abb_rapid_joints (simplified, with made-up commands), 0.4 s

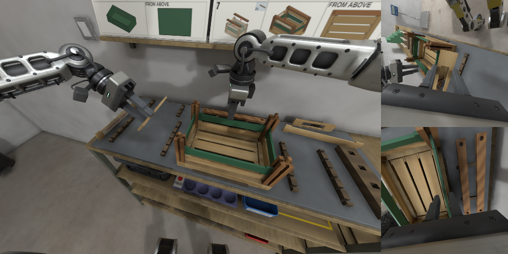R joints 100 28 -96 86 -82 89 -21, 492 -110 140, 1 0 -100, 98 -19 1, 22. L joints 93 63 -91 100 -44 72 -162, 412 167 178, -16 -73 -67, 15 65 -74, 37. Torso joints 409. Base. Camera 121 6 425, 71 6 -70, 8 -100 0
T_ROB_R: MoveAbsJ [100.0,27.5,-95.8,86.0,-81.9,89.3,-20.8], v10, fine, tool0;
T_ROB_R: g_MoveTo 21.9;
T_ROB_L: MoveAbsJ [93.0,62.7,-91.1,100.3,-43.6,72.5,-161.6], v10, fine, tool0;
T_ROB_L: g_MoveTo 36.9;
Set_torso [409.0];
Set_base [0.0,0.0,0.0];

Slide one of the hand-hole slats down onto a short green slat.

T_ROB_R: MoveAbsJ [102.4,25.2,-93.8,89.4,-83.6,89.3,-28.9], v100, fine, tool0;
T_ROB_L: MoveAbsJ [89.2,63.3,-87.0,97.4,-33.0,72.8,-166.4], v100, fine, tool0;
T_ROB_L: g_MoveTo 27.1;
